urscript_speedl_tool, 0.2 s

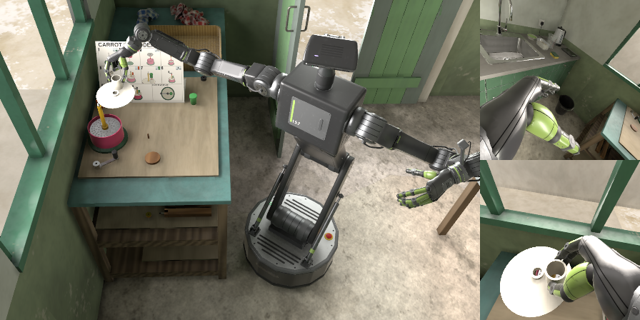R -478 1219 1453, -5 86 -50, -100 0 10, 34, tips 16 21 124, 23 70 126, 6 70 125, -10 43 56, -22 42 51. L 563 1118 854, -77 50 39, 44 -1 90, 96, tips 15 12 123, 21 -106 124, 4 -106 125, -13 -107 122, -28 -104 102. Base. Camera 1575, 2 77 64, 100 -3 0

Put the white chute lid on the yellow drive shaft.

speedl(in_tool([-0.007, 0.006, 0.002, 0.01, 0.01, 0.00]), a=5) # right
rq_move(204) # right
set_thumb([0.000, 0.000, 0.000]) # right
set_index([0.000, 0.000, 0.000]) # right
set_middle([0.000, 0.000, 0.000]) # right
set_ring([0.000, 0.000, 0.000]) # right
set_little([0.000, 0.000, 0.000]) # right
speedl(in_tool([0.007, 0.003, 0.005, 0.00, -0.01, 0.01]), a=5) # left
rq_move(0) # left
set_thumb([0.000, 0.000, 0.000]) # left
set_index([0.000, 0.000, 0.000]) # left
set_middle([0.000, 0.000, 0.000]) # left
set_ring([0.000, 0.000, 0.000]) # left
set_little([0.000, 0.000, 0.000]) # left
set_base([-0.117, -0.247, 0.22])
